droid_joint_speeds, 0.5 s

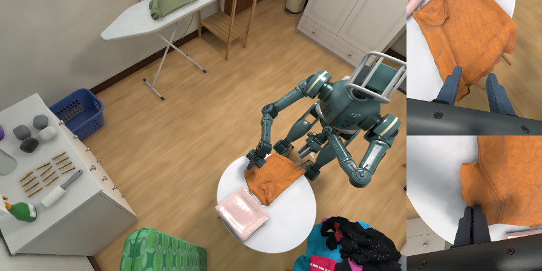R joints 53 20 -45 74 34 -86 33, 625 -172 735, 38 -2 -93, 1 100 -1, 2. L joints 80 14 -105 135 30 -102 -117, 346 -2 797, 69 -13 -71, -64 -57 -52, 38. Torso joints 261. Base. Camera 1215 -14 2134, -34 -33 -88, -73 68 2

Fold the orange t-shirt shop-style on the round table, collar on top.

[0.16, -0.13, -0.11, -0.04, -0.12, -0.21, 0.06, 1.00, 0.00, 0.00, 0.00, 0.00, 0.00, 0.00, 0.00, 0.65, 0.000, 0.000, 0.000, 0.000]
